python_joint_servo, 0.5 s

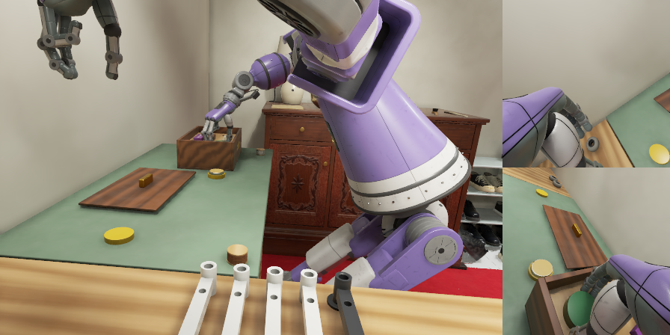R joints 88 105 -80 126 103 -34 -29, 358 -340 848, -2 1 -100, 76 65 -1, 50, tips 16 13 125, 24 78 126, 6 78 126, -10 44 56. L joints 144 82 -83 127 85 -85 44, 441 298 1072, 0 0 -100, -100 2 0, 45, tips 15 -9 125, 21 -71 127, 4 -67 126, -10 -40 66. Torso joints 361. Base. Camera 170 769 1072, 6 -96 -27, -100 -8 4
right.servo_j([1.532, 1.829, -1.388, 2.206, 1.798, -0.590, -0.509])
right.gripper.move(0.050)
right.move_thumb(0.016, 0.013, 0.125)
right.move_index(0.024, 0.078, 0.126)
right.move_middle(0.006, 0.078, 0.126)
right.move_ring(-0.010, 0.044, 0.056)
left.servo_j([2.510, 1.431, -1.452, 2.214, 1.477, -1.480, 0.766])
left.gripper.move(0.045)
left.move_thumb(0.015, -0.009, 0.125)
left.move_index(0.021, -0.071, 0.127)
left.move_middle(0.004, -0.067, 0.126)
left.move_ring(-0.010, -0.040, 0.066)
torso.move(0.361)
base.move(0.000, 0.000, 0.000)

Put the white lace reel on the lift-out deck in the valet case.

right.servo_j([1.588, 1.904, -1.350, 2.219, 1.901, -0.677, -0.566])
right.gripper.move(0.063)
right.move_thumb(0.016, 0.007, 0.125)
right.move_index(0.024, 0.086, 0.126)
right.move_middle(0.006, 0.086, 0.126)
right.move_ring(-0.010, 0.040, 0.063)
left.servo_j([2.509, 1.432, -1.453, 2.216, 1.476, -1.478, 0.767])
left.move_thumb(0.015, -0.009, 0.124)
